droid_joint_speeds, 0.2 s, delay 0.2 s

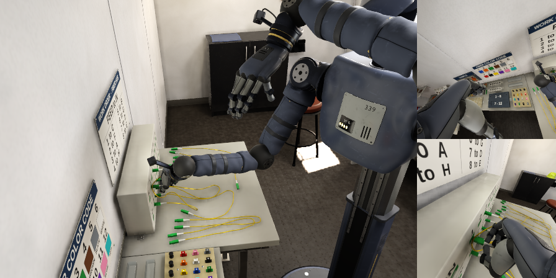R joints 24 8 4 82 -38 -96 111, 563 -441 1023, 39 -20 -90, -46 -89 0, 0, tips 18 37 105, 19 54 107, 7 44 73, -10 40 65, -21 39 58. L joints 129 5 -83 94 92 -97 88, 433 -85 1471, 0 0 -100, -100 0 0, 96, tips 15 12 123, 21 -106 124, 4 -106 125, -13 -107 122, -28 -104 102. Torso joints 911. Base. Camera 863 419 1787, -44 -73 -53, -84 54 -5

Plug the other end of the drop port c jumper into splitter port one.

[0.05, 0.01, 0.00, -0.07, 0.00, 0.02, 0.00, 1.00, 0.002, 0.008, -0.003, 0.001, -0.007, -0.002, 0.000, 0.000, -0.005, 0.000, 0.000, -0.006, -0.002, 0.003, -0.006, 0.00, 0.00, 0.00, -0.01, 0.00, 0.00, -0.01, 0.00, 0.000, 0.000, 0.000, 0.000, 0.000, 0.000, 0.000, 0.000, 0.000, 0.000, 0.000, 0.000, 0.000, 0.000, 0.000, 0.000, 0.000, 0.000, 0.00]
